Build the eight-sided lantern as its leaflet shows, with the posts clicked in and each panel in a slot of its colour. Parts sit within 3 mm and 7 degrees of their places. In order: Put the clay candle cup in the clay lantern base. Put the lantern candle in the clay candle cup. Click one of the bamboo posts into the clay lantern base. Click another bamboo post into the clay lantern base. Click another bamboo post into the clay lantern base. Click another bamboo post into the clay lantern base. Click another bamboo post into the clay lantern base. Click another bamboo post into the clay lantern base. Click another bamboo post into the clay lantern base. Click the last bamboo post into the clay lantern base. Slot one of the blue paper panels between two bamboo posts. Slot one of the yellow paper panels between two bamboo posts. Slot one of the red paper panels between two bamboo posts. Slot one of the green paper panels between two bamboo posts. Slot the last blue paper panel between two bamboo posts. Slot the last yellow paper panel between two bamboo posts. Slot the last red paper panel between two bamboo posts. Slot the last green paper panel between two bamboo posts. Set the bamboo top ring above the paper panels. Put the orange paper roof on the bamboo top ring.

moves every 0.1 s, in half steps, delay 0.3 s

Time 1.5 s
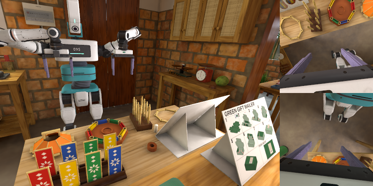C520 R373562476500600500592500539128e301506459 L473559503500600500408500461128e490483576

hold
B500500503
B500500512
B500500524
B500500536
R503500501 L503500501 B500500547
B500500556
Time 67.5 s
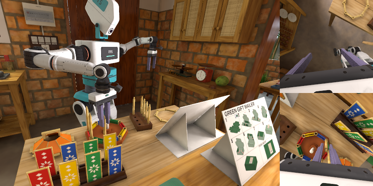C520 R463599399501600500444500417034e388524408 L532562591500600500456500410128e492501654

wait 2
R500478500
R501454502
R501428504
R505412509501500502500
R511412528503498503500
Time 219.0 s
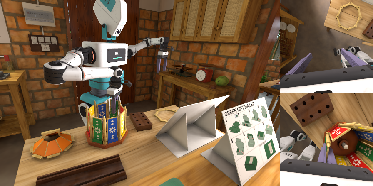C520 R466610449495600501474500403005e411537401 L553562568500600500447500415128e520501635

hold
R504500499499500498500
R504502499
R504504499499500498500
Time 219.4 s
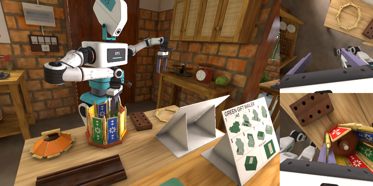C520 R466610449496600501474500403005e411538401 L553562568500600500447500415128e520501635

R502506499
R500508500499500496500
R499510503
R498512501499500496500
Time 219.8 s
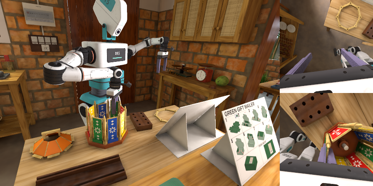C520 R466611449496600501474500403005e410538401 L553562568500600500447500415128e520501635

R498514501
R498512501
R500510500
hold
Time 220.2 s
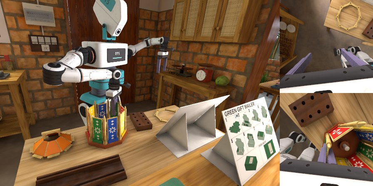C520 R466614449499600500474500403005e409539401 L553562568500600500447500415128e520501635

hold
R500500500
hold
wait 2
R500500500500500500510
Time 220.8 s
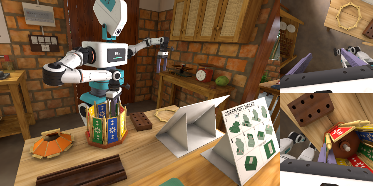C520 R466615449499600500474500403005e409539401 L553562568500600500447500415128e520501635

R500500500500500500507
hold
hold
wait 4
R500498500500500500521
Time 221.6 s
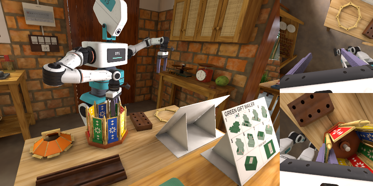C520 R466615449499600500474500403012e409539401 L553562568500600500447500415128e520501635

R500494500
R500476500
R500454500
R500428500
R500408500
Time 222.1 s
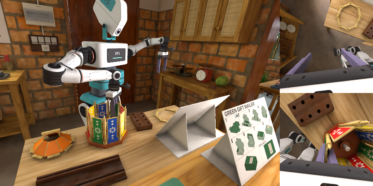C520 R466613449499600500474500403012e409538401 L553562568500600500447500415128e520501635

R503398501500502500500
R508400504
R524418509501506502500e538460500 Le500500500
R541442516501514502500
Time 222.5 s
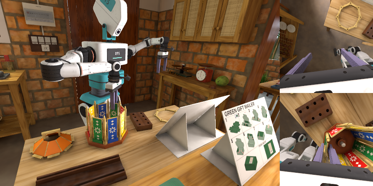C520 R466593449500600500474500404033e409531400 L553562568500600500447500415128e520501635

R563474523500520500500
R580506530500524500500
R585532535500526500500
R585548535500528500500
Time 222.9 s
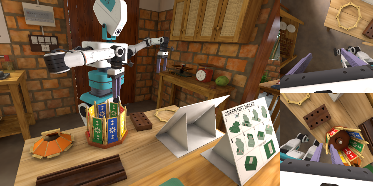C520 R473580452500600500467500406033e422525401 L553562568500600500447500415128e520501635

R585558533499528498500
R584564531499526498500
R582566531499524498500
R582564531501526496500
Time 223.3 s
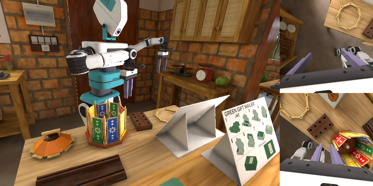C520 R491587459498600500448499415033e441529408 L553562568500600500447500415128e520501635

R582564531501526496500
R582564530499526498500
R582566530499526498500
R582566531499526496500
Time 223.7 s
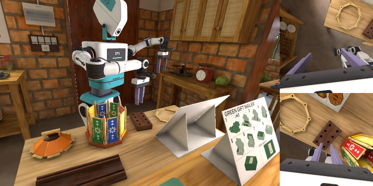C520 R510601467499600500432499427033e456536417 L553562568500600500447500415128e520501635

R582564530499524496500
R579562528499524496500
R568554526499522496500
R555542519499516496500
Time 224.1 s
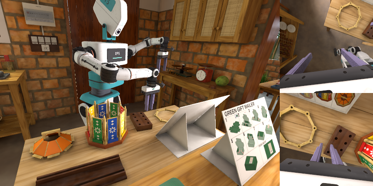C520 R528616474498600500419499442033e469543432 L553562568500600500447500415128e520501635

R535528511499510498500
R521518506501506497500
R511510501
hold
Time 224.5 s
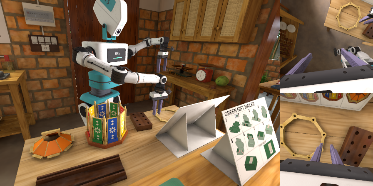C520 R542626479499600500411499455033e476547447 L553562568500600500447500415128e520501635

hold
R500500500
hold
hold
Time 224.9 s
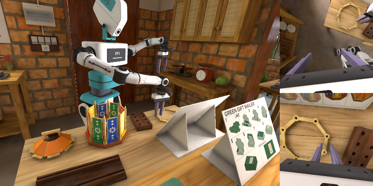C520 R543628480500600500410500456033e476548447 L553562568500600500447500415128e520501635

R504512501
R507524502497502499500
R505526503
R503520501500500500500
R500512500
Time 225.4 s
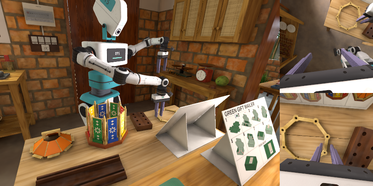C520 R544630480500600500410500456033e476549449 L553562568500600500447500415128e520501635

hold
hold
R500500500500500500468
hold
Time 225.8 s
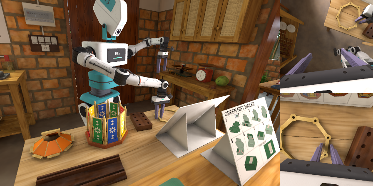C520 R544633480500600500410500456033e477550451 L553562568500600500447500415128e520501635

hold
hold
hold
hold
hold
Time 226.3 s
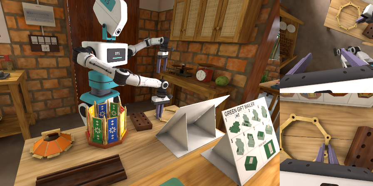C520 R544633480500600500410500456013e477550451 L553562568500600500447500415128e520501635

hold
R500480500
R497456499
R494430494500498500500
R488412489500496500500
R479406482500494500500
R468408475501492502500
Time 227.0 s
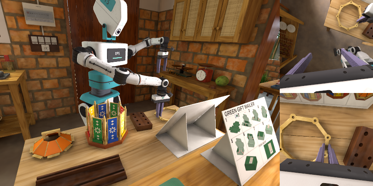C520 R543627480500600499410500456013e476546447 L553562568500600500447500415128e520501635

R459414465501490502500
R450422458501486502500
R441432450501484502500
R435442446501484502500
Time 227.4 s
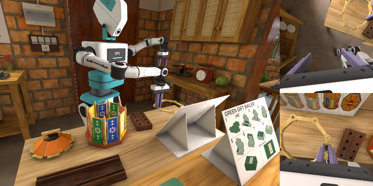C520 R537604474501600499413500450013e472536435 L553562568500600500447500415128e520501635

R430452443501482502500
R427458440501480502500
R424468437501480502500
R423474435501480502500
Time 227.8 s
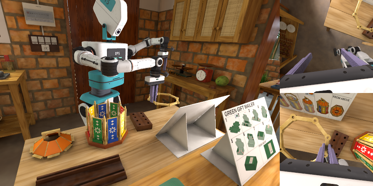C520 R523590462501600500420501439013e460530420 L553562568500600500447500415128e520501635

R423480433499478503500
R423484433499478503500
R421486434501480502500
R421490434501480502500
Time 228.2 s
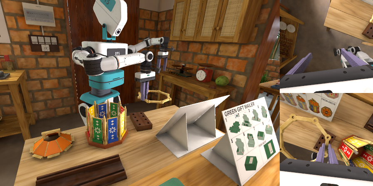C520 R506584448501600499431500427013e442528408 L553562568500600500447500415128e520501635

R421492434501480502500
R421492436501478502500
R421492436501478502500e402490491
R423492433499480503500
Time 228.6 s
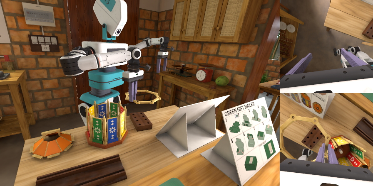C520 R491582435501600499442500418013e421528401 L553562568500600500447500415128e520501635

R423492433498480501500
R421496436500480500500
R424498437501480502500
R430500441501482502500
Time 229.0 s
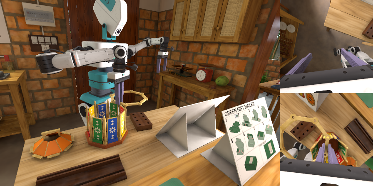C520 R473580420501600499457500410013e399526400 L553562568500600500447500415128e520501635

R447504455500486500500
R464506468498490501500
R479510482499494503500
R491512492
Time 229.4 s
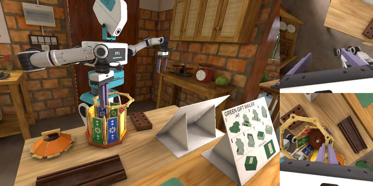C520 R456580405501600500471500404013e381526404 L553562568500600500447500415128e520501635

R497508497
hold
hold
hold
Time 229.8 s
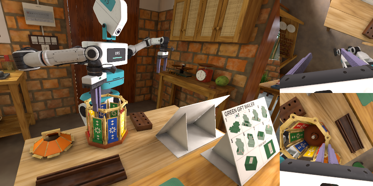C520 R453582402500600500474499403013e379526405 L553562568500600500447500415128e520501635

hold
R500502500
R502508499499500498500
R502510499
R500510500
R500510500
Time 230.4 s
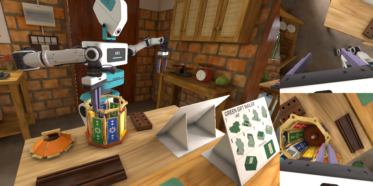C520 R453583402500600499474499404013e379526406 L553562568500600500447500415128e520501635

R500512500
R500512500
R500510500
R500510500
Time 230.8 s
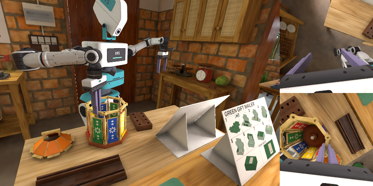C520 R453586402500600499474499404013e378527406 L553562568500600500447500415128e520501635

R500510500
R500510500
R500510500
R500510500
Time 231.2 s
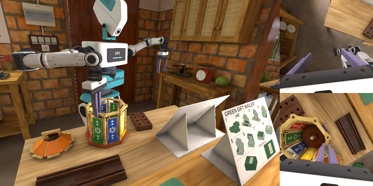C520 R453588402501600499474499404013e378527406 L553562568500600500447500415128e520501635

R500510500
R500508500
R500504500
hold
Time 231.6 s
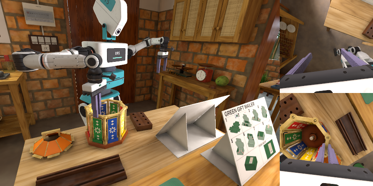C520 R453590402500600499474499404013e378527406 L553562568500600500447500415128e520501635

hold
hold
R500502500500500500519
hold
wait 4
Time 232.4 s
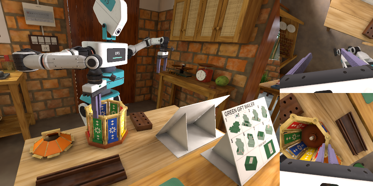C520 R453590402500600499474499404021e378527406 L553562568500600500447500415128e520501635

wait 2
R500480500
R496458499500498500500
R485450499500494500500
R470452498500488500508
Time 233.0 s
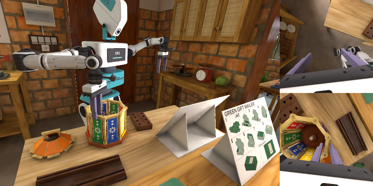C520 R453589402500600499474500404032e378527406 L553562568500600500447500415128e520501635

R450470496500480500500
R431494496500474500500
R421516497500468500500
R417530496503466501500e425496553
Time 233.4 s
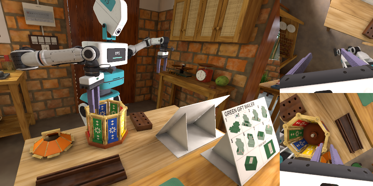C520 R448580402501600499481499402032e372525409 L553562568500600500447500415128e520501635

R414540495503466501500e429502558
R413546493500466500500
R413552493500466500500
R416556495501466502500
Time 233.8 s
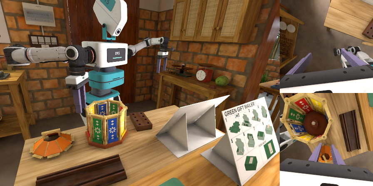C520 R428585400501600500508500400040e355524421 L553562568500600500447500415128e520501635

R418556494499466503500
R420554495498468501500
R431548496500474500500
R446540497500480500500e482500534
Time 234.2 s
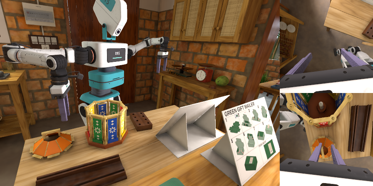C520 R411596399501600500531500405040e343522435 L553562568500600500447500415128e520501635

R465526497500486500500
R478516499501490502500
R489508499
hold
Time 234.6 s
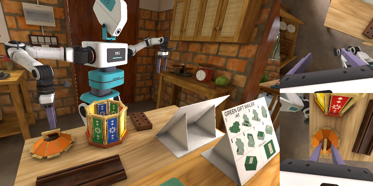C520 R397606398501600500548500412040e338521443 L553562568500600500447500415128e520501635

hold
hold
hold
R502518499
R501536497
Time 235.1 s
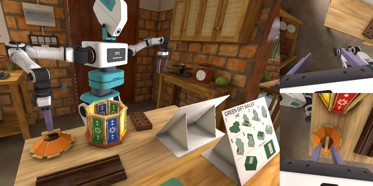C520 R395607398500600500551500414040e338521443 L553562568500600500447500415128e520501635

R499538498
R499528498
R500514500
hold
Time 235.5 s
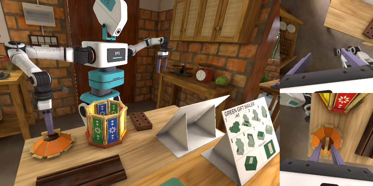C520 R395614398500600501551501414040e340521441 L553562568500600500447500415128e520501635

hold
R500500500497500499460
hold
R500500500500500500500
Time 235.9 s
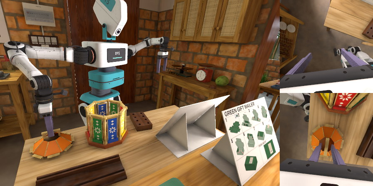C520 R396615398500600500551500414040e340521440 L553562568500600500447500415128e520501635

hold
hold
hold
hold
